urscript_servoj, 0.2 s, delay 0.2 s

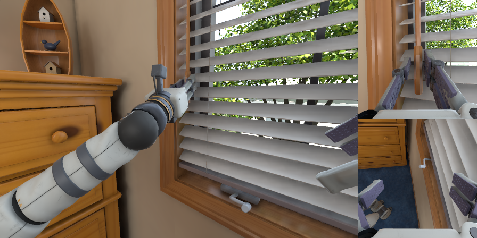R joints 156 73 106 123 116 93 23, 321 -233 1130, 60 32 -73, 58 -81 12, 120. L joints 102 10 124 89 -5 40 65, 596 -73 1245, 79 -47 39, -51 -86 -1, 26. Torso joints 399. Camera 143 -9 1220, 98 -10 -17, -10 -100 0
servoj([2.7209, 1.2721, 1.8484, 2.1390, 2.0296, 1.6271, 0.4032]) # right
rq_move(0) # right
servoj([1.7876, 0.1728, 2.1689, 1.5447, -0.0885, 0.6902, 1.1386]) # left
rq_move(200) # left
set_torso([0.399])

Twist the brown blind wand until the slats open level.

servoj([2.7210, 1.2731, 1.8486, 2.1393, 2.0298, 1.6264, 0.4026]) # right
servoj([1.8072, -0.0198, 2.1371, 1.4756, -0.3503, 1.0774, 1.1396]) # left
